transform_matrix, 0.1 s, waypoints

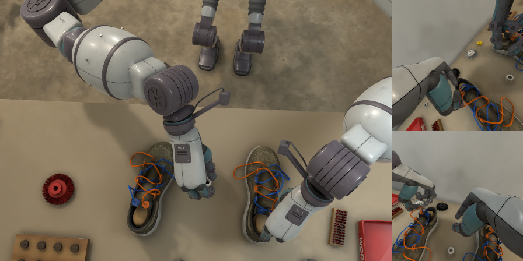R 874 9 206, 14 37 -92, 99 0 14, 3, tips 21 41 153, 24 75 155, 9 54 93. L 918 174 157, -10 1 -99, -94 34 10, 6, tips 25 -40 133, 26 -77 135, 9 -55 90. Base. Camera 980 5 1023, -27 -6 -96, -16 99 -1
right matrix: -0.050 0.989 0.136 0.874 0.929 -0.004 0.371 0.009 0.367 0.145 -0.919 0.206; gripper: 0.003; thumb: 0.021 0.041 0.153; index: 0.024 0.075 0.155; middle: 0.009 0.054 0.093
left matrix: -0.335 -0.937 -0.102 0.918 -0.942 0.336 0.005 0.174 0.029 0.098 -0.995 0.157; gripper: 0.006; thumb: 0.025 -0.040 0.133; index: 0.026 -0.077 0.135; middle: 0.009 -0.055 0.090
base: 0.000 0.000 0.000

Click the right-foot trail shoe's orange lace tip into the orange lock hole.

right matrix: -0.051 0.990 0.130 0.874 0.928 -0.002 0.373 0.010 0.370 0.140 -0.919 0.206; thumb: 0.022 0.040 0.153; index: 0.023 0.076 0.155
left matrix: -0.334 -0.937 -0.100 0.918 -0.942 0.335 0.007 0.174 0.027 0.096 -0.995 0.157; gripper: 0.010; thumb: 0.025 -0.037 0.133; index: 0.026 -0.080 0.135; middle: 0.009 -0.054 0.093
